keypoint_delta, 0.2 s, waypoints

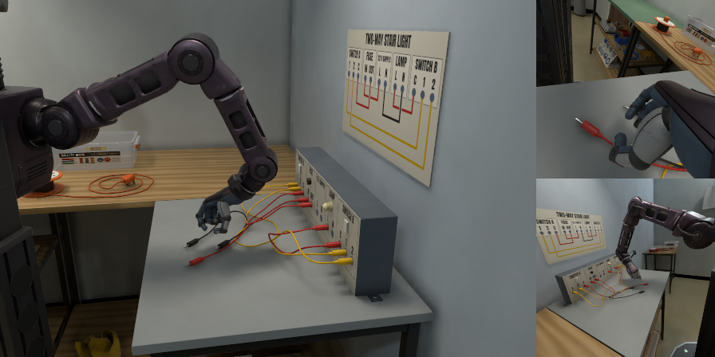R -131 447 921, -20 93 -32, -80 3 59, 12, tips 14 22 91, 14 57 92, 6 36 62, -9 33 56, -18 33 50. Base. Camera 1309, 0 32 95, 100 0 0

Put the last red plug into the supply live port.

R504508493481501510493499510t500500500i500500500m500500500r500500500l501500499 B500500500
